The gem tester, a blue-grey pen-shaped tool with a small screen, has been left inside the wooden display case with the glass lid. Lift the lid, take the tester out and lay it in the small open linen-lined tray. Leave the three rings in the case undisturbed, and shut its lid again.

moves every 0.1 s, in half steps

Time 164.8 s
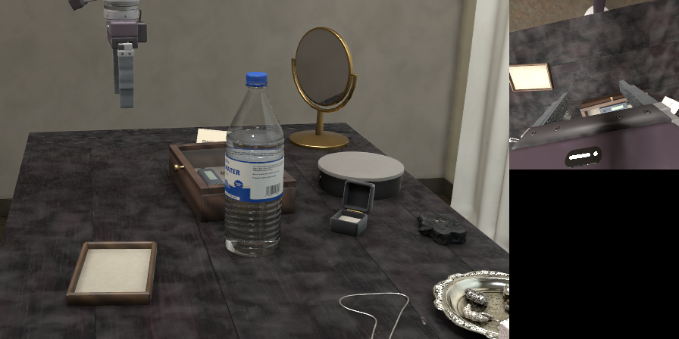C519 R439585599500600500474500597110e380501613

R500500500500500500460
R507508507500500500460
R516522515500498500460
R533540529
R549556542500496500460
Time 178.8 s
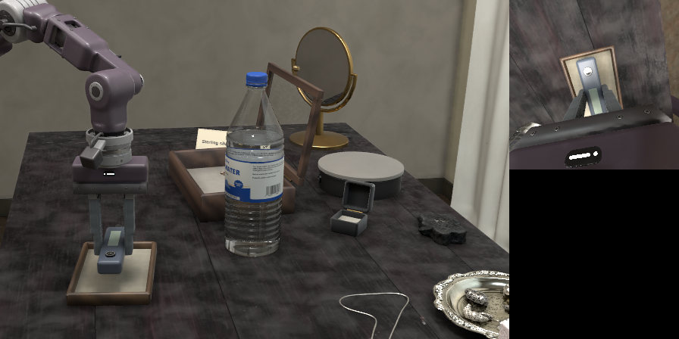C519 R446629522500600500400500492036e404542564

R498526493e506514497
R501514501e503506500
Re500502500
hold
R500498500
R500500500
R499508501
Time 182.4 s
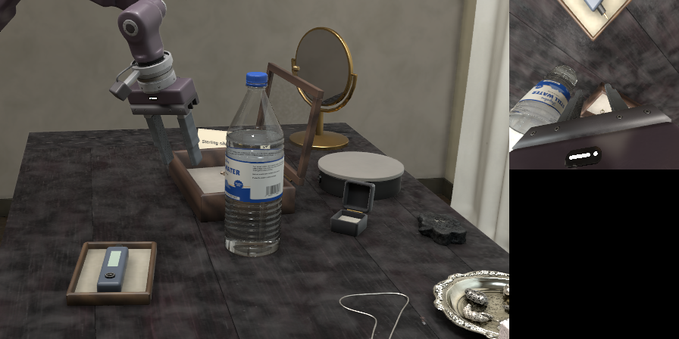C519 R471603570526594521413513548049e402522584

R569448609525542483500
R571448608524542484500
R572448607524542484500
R572448604524540484500
R573446602524540484500
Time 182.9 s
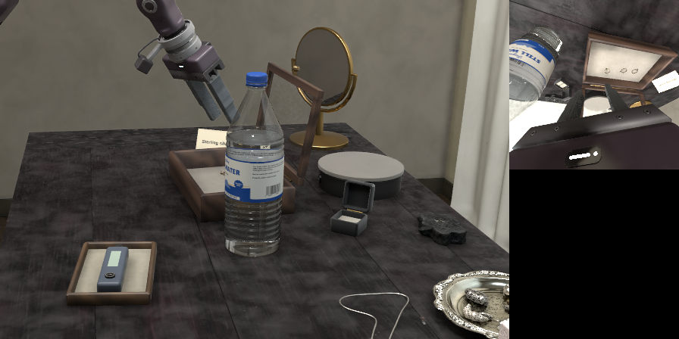C519 R490590598548584526439510579049e401516598

R578446601525542483500
R579448597524542481500
R580448598521538484500
R580448598517528488500
R579454594511518491500
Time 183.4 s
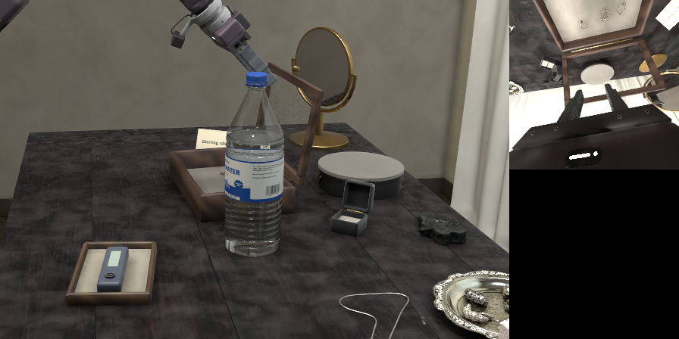C519 R509576623564573522467500594049e405517615

R575462587
R566476576
R556492560
R539508541
R519522518
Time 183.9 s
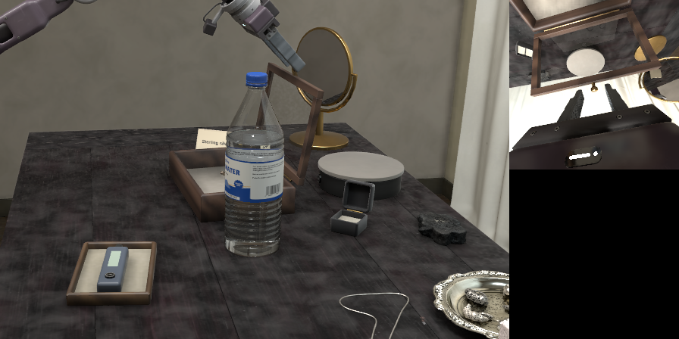C519 R523573639566572521469500595049e417533626

R507522504
hold
hold
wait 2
R500500500500500500460
R500500500500500500460
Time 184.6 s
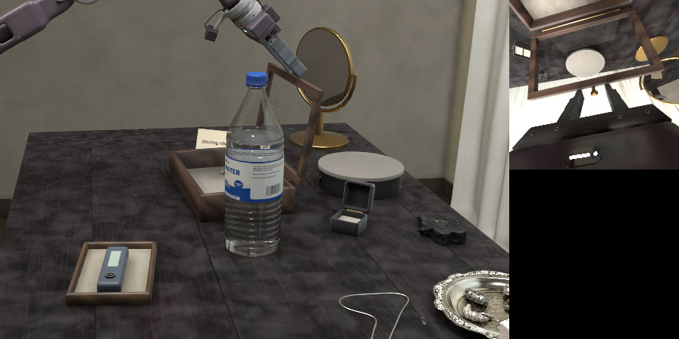C519 R523576639566572522469500595049e418534627

R500500500500500500460
hold
R500500500500500500471
hold
R493498496499500501500
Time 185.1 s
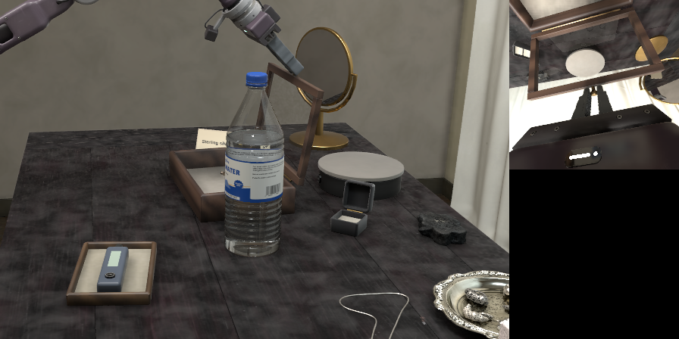C519 R523576639566572522469500595015e418534627

R477496492497500506500
R456494485496500510500
R432494478495500517500
R411500471493500521500e451440502
R398510467492500526500e445440502
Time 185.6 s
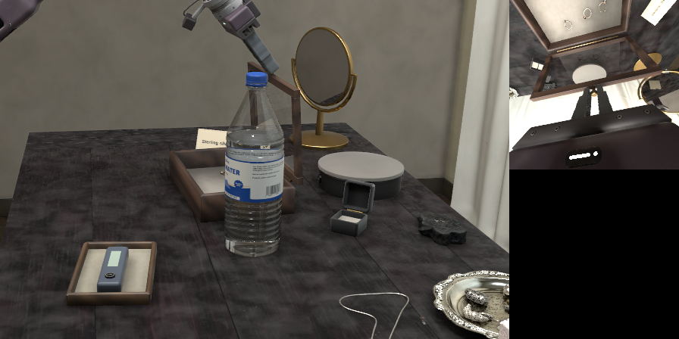C519 R508575634556580518469500595015e410523626

R392522465490500527500
R392534465492500528500
R396548466492500528500
R401560467490500530500
R408570471489500528500
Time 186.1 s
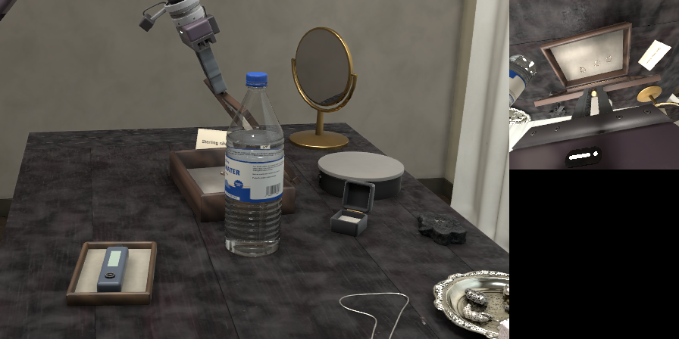C519 R481586625536593512469500595015e397512625

R416580474490500530500
R426590475492500528500
R436596480492500528500
R449600484490500527500
R462596488492500526500
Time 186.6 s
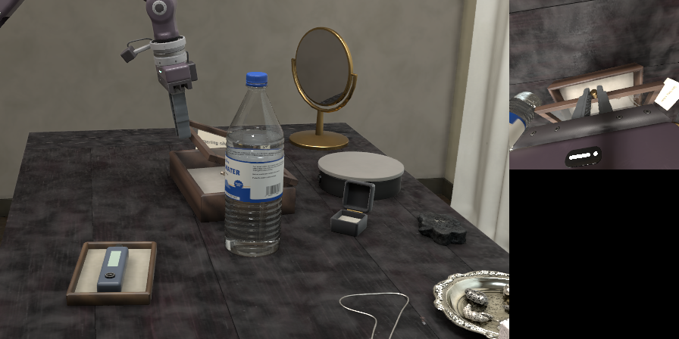C519 R465610620513599504469500595015e400514627

R474584492493500521500
R484566496496500516500
R490548499497500511500
R494532500497500509500
R497518500
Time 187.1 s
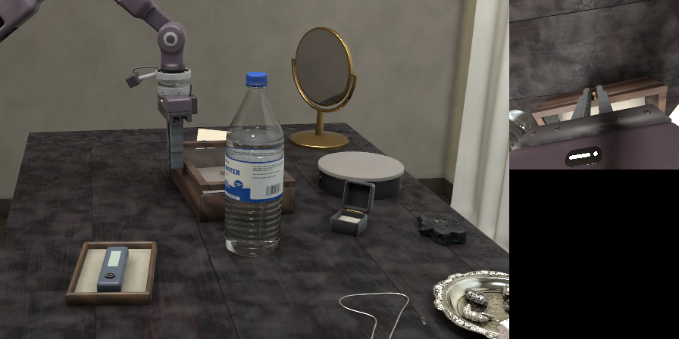C519 R461624619501600500469500595015e409523629

R500510500
R500506500499500501500
R500504500
R500504500
R500506500501500501500
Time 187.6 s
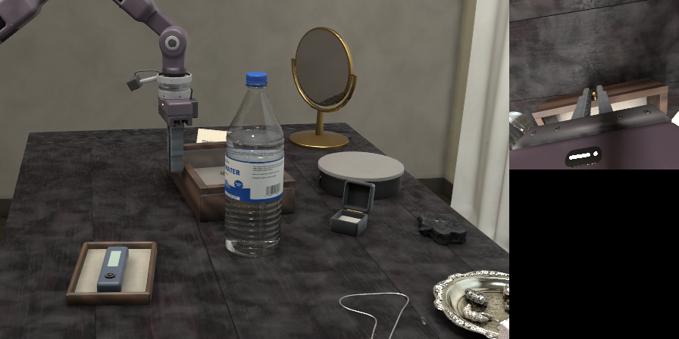C519 R461625619501600500469500595015e410524630

hold
hold
R500500500
hold
hold
hold
R500500500500500500525
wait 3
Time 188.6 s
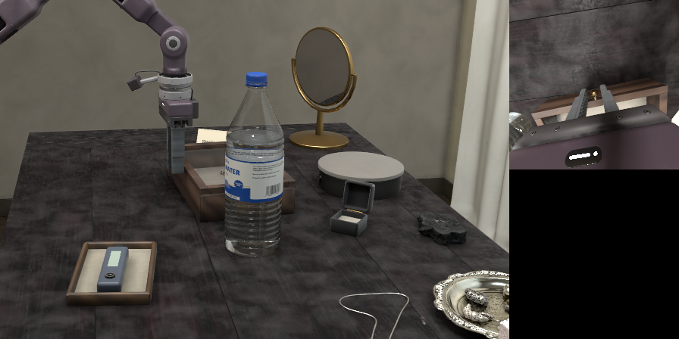C519 R461626619500600500469500595039e410525629

hold
hold
hold
R499490499
R499474499
R497448500
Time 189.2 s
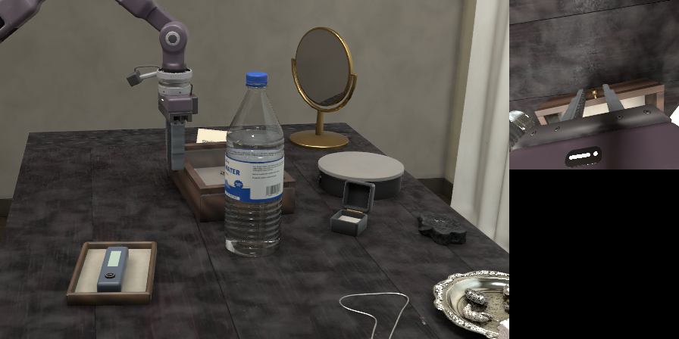C519 R461622619500600500469500595040e409524629

R496424499
R496410499
R496410499
R497424500
R497446500
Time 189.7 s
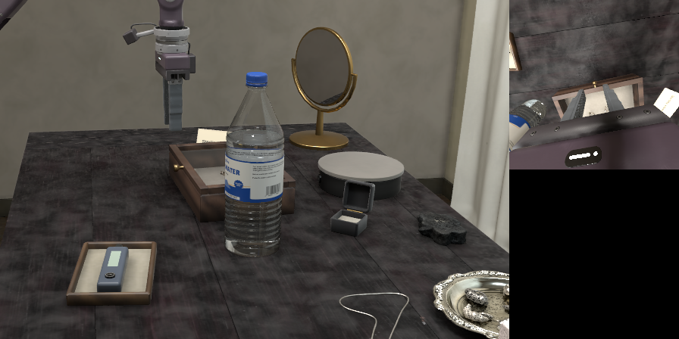C519 R460601618500600500469500595040e402515627

R499470499
hold
hold
hold
hold
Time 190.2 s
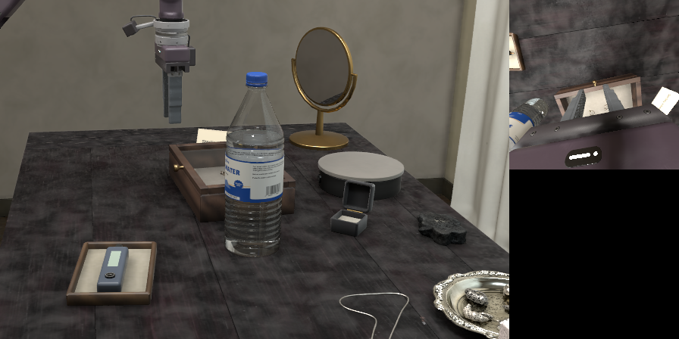C519 R460599618500600500469500595040e401514627

hold
hold
hold
hold
hold
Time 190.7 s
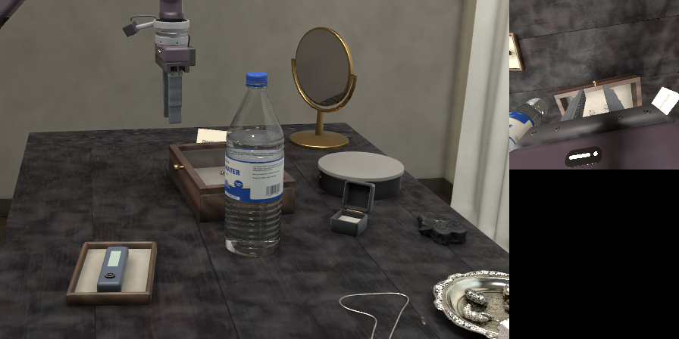C519 R460599618500600500469500595040e401514627

done
